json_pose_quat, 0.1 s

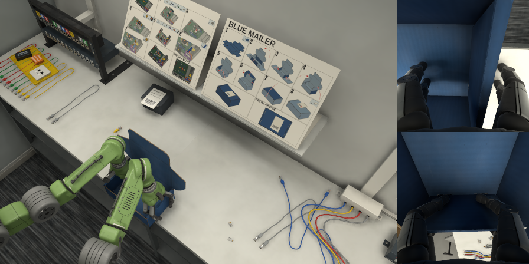R 543 -159 886, -2 -28 -96, 100 -9 1, 49, tips 18 -33 147, 18 33 147, -18 31 146, -18 -34 147. L 575 55 863, 1 -1 -100, 11 99 -1, 126, tips 19 73 147, 18 -75 146, -18 -75 146, -18 73 146. Base. Camera 148 -583 2168, 50 32 -81, 53 -85 0
{"right": {"position": [0.543, -0.159, 0.886], "rotation": [0.101, 0.732, 0.666, -0.102], "gripper": 0.049, "thumb": [0.018, -0.033, 0.147], "index": [0.018, 0.033, 0.147], "middle": [-0.018, 0.031, 0.146], "ring": [-0.018, -0.034, 0.147]}, "left": {"position": [0.575, 0.055, 0.863], "rotation": [0.005, 0.053, 0.999, -0.006], "gripper": 0.126, "thumb": [0.019, 0.073, 0.147], "index": [0.018, -0.075, 0.146], "middle": [-0.018, -0.075, 0.146], "ring": [-0.018, 0.073, 0.146]}, "base": [0.000, 0.000, 0.000]}

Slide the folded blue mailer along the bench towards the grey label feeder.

{"right": {"position": [0.545, -0.157, 0.875], "rotation": [0.104, 0.732, 0.663, -0.115], "thumb": [0.017, -0.033, 0.147], "index": [0.018, 0.032, 0.147], "middle": [-0.018, 0.030, 0.146], "ring": [-0.018, -0.027, 0.146]}, "left": {"position": [0.575, 0.058, 0.848], "rotation": [0.000, 0.050, 0.999, 0.010], "gripper": 0.117, "thumb": [0.019, 0.071, 0.149], "index": [0.018, -0.062, 0.151], "middle": [-0.018, -0.073, 0.147], "ring": [-0.018, 0.072, 0.147]}, "base": [0.005, 0.002, 0.000]}
